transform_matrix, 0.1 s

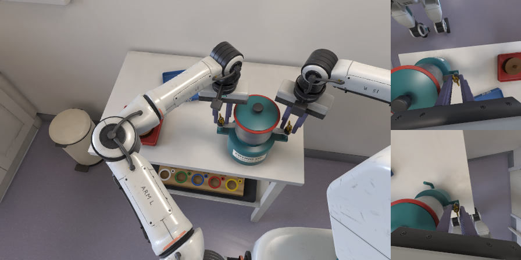R 485 26 168, 0 0 -100, -40 -92 0, 24. L 496 230 169, 0 0 -100, 3 100 0, 22. Base. Camera 49 233 890, 48 9 -87, 10 -99 -5
right matrix: 0.918 -0.396 0.002 0.485 -0.396 -0.918 0.002 0.026 0.001 -0.002 -1.000 0.168; gripper: 0.024
left matrix: -1.000 0.031 0.001 0.496 0.031 1.000 0.004 0.230 -0.001 0.004 -1.000 0.169; gripper: 0.022
base: 0.000 0.000 0.000

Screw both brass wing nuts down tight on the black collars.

right matrix: 0.918 -0.397 0.002 0.485 -0.397 -0.918 0.002 0.026 0.001 -0.003 -1.000 0.168
left matrix: -0.999 0.037 0.001 0.496 0.037 0.999 0.004 0.230 -0.001 0.004 -1.000 0.169; gripper: 0.029
